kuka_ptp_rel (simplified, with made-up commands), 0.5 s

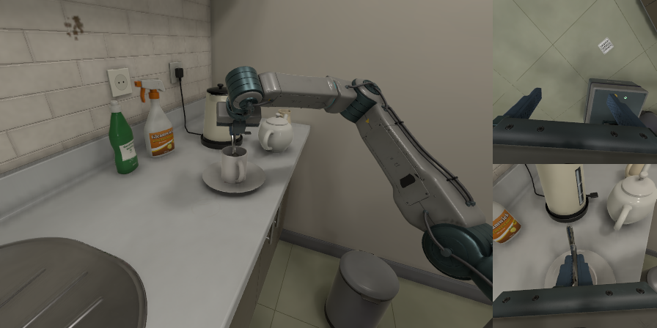R joints 9 120 96 -103 107 -79, 382 -722 1029, -17 -67 -72, -96 26 -2, 7. L joints -18 144 122 131 -48 25, 450 377 797, 0 0 -100, 0 -100 0, 110. Torso joints 427. Camera 618 -109 1274, -36 -80 -48, -92 39 5

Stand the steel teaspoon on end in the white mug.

R: PTP_REL {A1 0.29, A2 -3.50, A3 2.56, A4 -2.70, A5 1.35, A6 2.28}
R: GRIP(0.0)
